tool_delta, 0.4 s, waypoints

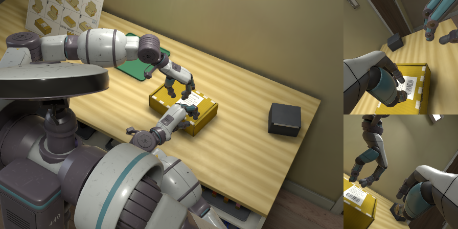R 97 1200 941, 58 69 43, 46 -71 53, 16, tips 21 40 153, 30 76 155, 6 76 155. L 61 1244 1102, 1 100 0, -100 1 3, 21, tips 21 -38 153, 30 -80 155, 6 -80 155. Base. Camera 2206, 2 78 63, 100 -3 0

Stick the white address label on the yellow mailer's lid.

R501498500500500500499t500501500i500500500 L460571446500501500499t500501500i500501500m500501500 B500500500
